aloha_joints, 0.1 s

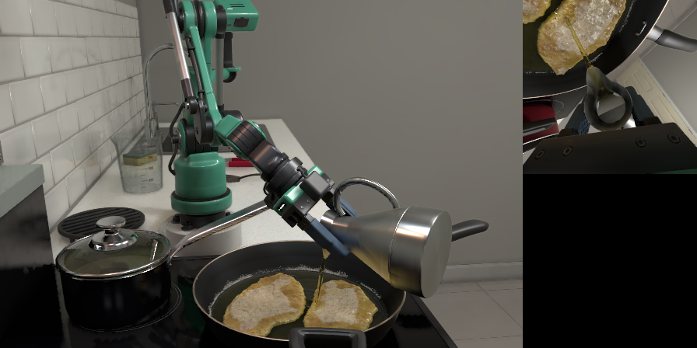R joints 63 10 141 40 59 -35, 247 -270 122, 73 -21 -65, 51 81 30, 43. Camera 202 -867 368, -10 96 -26, 99 10 -2
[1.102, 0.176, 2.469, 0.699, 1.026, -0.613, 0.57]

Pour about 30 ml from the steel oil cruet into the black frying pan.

[1.104, 0.173, 2.472, 0.708, 1.022, -0.621, 0.44]
